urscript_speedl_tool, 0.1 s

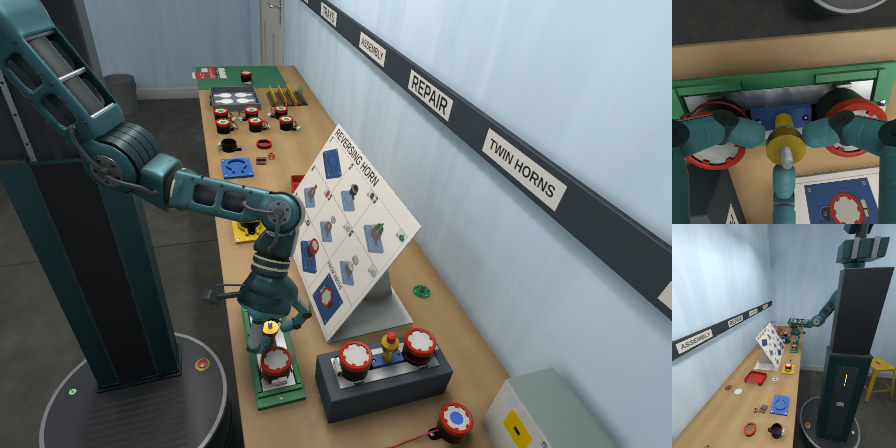R -69 630 488, 2 100 7, 30 -7 95, 33, tips 0 -25 137, 21 12 136, -21 12 137. Base. Camera 685, 5 60 79, 100 -8 0

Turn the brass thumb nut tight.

speedl(in_tool([0.002, -0.004, -0.001, -0.01, 0.16, -2.10]), a=5)
rq_move(199)
set_thumb([0.000, 0.000, 0.000])
set_index([0.000, 0.000, 0.000])
set_middle([0.000, 0.000, 0.000])
set_base([0.000, 0.000, 0.00])
